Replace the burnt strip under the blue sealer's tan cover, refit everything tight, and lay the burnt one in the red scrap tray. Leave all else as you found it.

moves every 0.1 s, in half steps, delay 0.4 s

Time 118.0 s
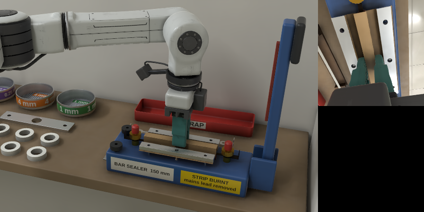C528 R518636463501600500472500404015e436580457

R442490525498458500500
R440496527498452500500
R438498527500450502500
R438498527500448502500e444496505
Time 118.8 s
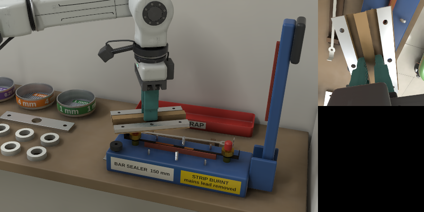C528 R500627472500600500525500403015e420575460

R438498527500446500500
R438498527500448500500e447500494
R438498525500452500500e447498492
R440504525500454500500e451498492
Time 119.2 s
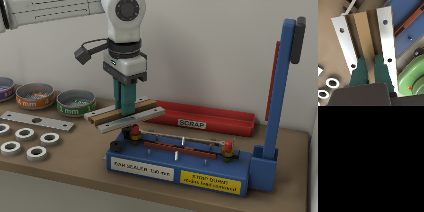C528 R487627477500600500561500421015e408575461

R444510525500458500500
R456522520498466502500
R471530512500476502500
R486540505500486500500
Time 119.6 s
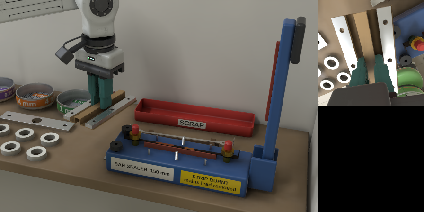C528 R474627483501600500586500449015e396576460

R494542501500492500500
R500542500
R502542498
R500542500
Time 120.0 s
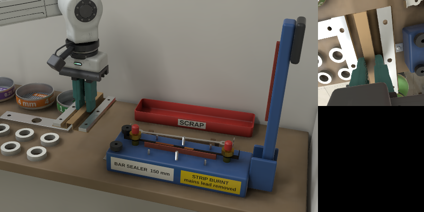C528 R466632487500600500595500470015e389578458

R500544500e498518496
R500542500
R500538500
R500530500
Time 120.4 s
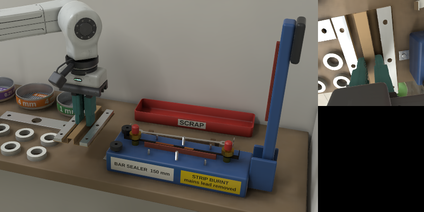C528 R465642487500600500596500472015e388584457

R500520498500500498510
R500512498500500500508
R500504500
hold
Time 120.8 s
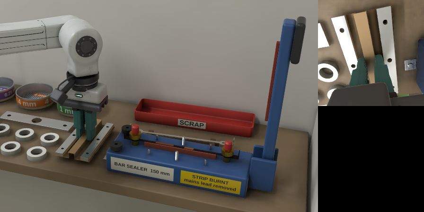C528 R465651487500600500596500472015e389588457

hold
hold
hold
hold
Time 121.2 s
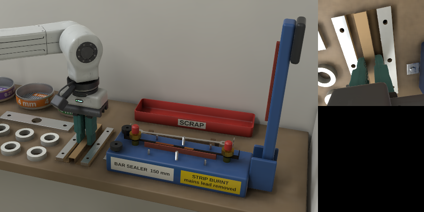C528 R465653487500600500596500472015e389590456

R500480500
R500458500
R500432500e492458505
R502414498500502500503
R515408493500514500500
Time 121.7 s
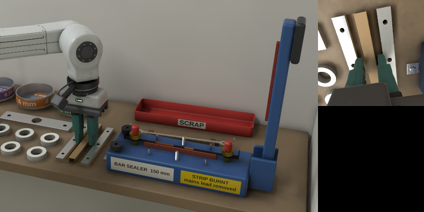C528 R465653487500600500596500472023e389590456

R533418487500528500500
R558438477500538500500
R578460469500544500500e563472513
R593480464500550500500e579482511
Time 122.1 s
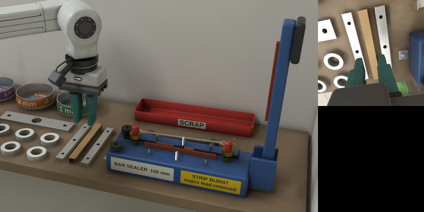C528 R466637487500600500596500471023e388583458

R597492464500554500500e587488509
R599498462500558500500
R597500462500560500500
R597498462500560498500
